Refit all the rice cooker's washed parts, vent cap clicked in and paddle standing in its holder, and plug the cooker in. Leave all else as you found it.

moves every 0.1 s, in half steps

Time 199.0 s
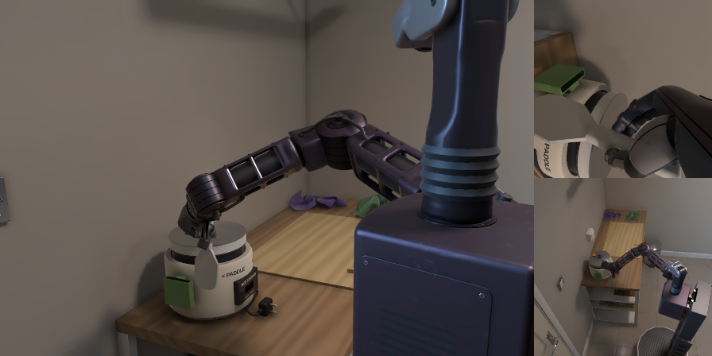C513 R465587482535566567411503545016t513526604i520556605m505555605r491536547l482535543e532532447

R479476503515494487500
R490486502
R498494499503498499500
hold
hold
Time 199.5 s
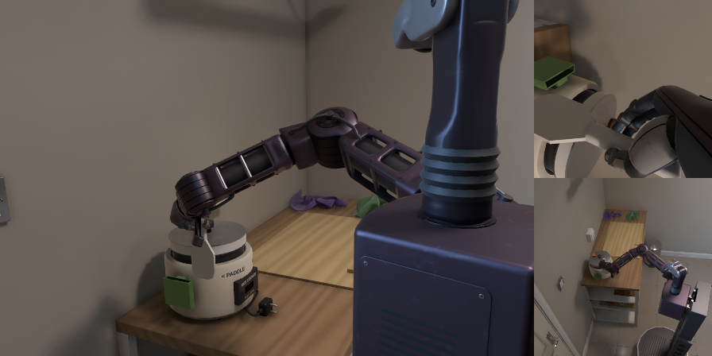C513 R461583483538556574409506542016t513526604i520556605m505555605r491536547l482535543e529531445

R480500504
R458500514501500498500
R441500521501498498500
R437500526503498499500
R445500523
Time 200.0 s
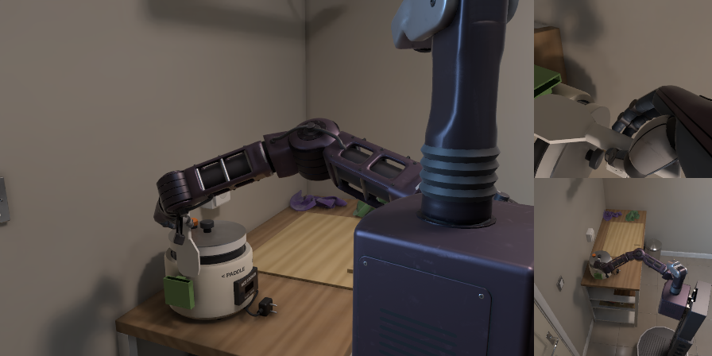C513 R452583487538556574409507541016t513526604i520556605m505555605r491536547l482535543e519536440

R457500515502498501500
R476506509
R490514502
R498516499
R500514496
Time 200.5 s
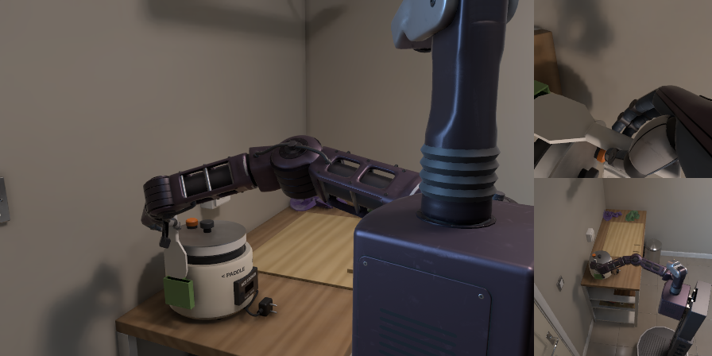C513 R444586491537555575409507541016t513526604i520556605m505555605r491536547l482535543e513542437

R500514496
R500514496
hold
hold
R501498498
